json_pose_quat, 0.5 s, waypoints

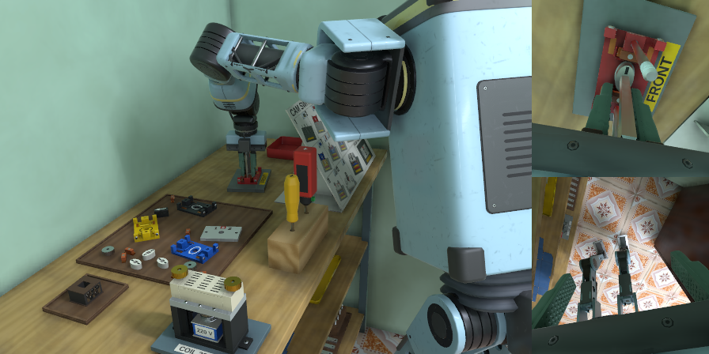R 330 -157 301, 0 0 -100, 0 -100 0, 110. L 544 384 43, 1 1 -100, -32 -95 -1, 19. Base. Camera -723 545 572, 91 -15 -39, -18 -98 -4
{"right": {"position": [0.330, -0.157, 0.301], "rotation": [0.000, -1.000, 0.000, -0.002], "gripper": 0.110}, "left": {"position": [0.544, 0.384, 0.043], "rotation": [0.004, -0.987, 0.160, -0.002], "gripper": 0.019}, "base": [0.000, 0.000, 0.000]}

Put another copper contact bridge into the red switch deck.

{"left": {"position": [0.544, 0.384, 0.046], "gripper": 0.034}}
